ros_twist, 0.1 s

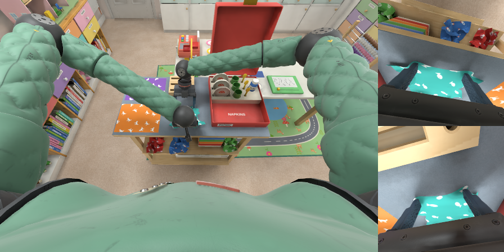R 643 23 776, -34 0 -94, -1 -100 0, 92. L 513 20 776, 35 0 -94, 1 100 0, 96. Base. Head 0 60. Camera 128 0 1452, 49 0 -87, 0 -100 0

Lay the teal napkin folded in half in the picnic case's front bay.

right_twist: {linear: {x: -0.015, y: -0.002, z: 0.010}, angular: {x: 0.00, y: 0.00, z: 0.00}}
right_gripper: {position: 0.092}
left_twist: {linear: {x: 0.013, y: 0.001, z: 0.009}, angular: {x: 0.00, y: 0.00, z: 0.00}}
left_gripper: {position: 0.093}
cmd_vel: {linear: {x: 0.000, y: 0.000}, angular: {z: 0.00}}
head: {pan: 0.00, tilt: 0.00}
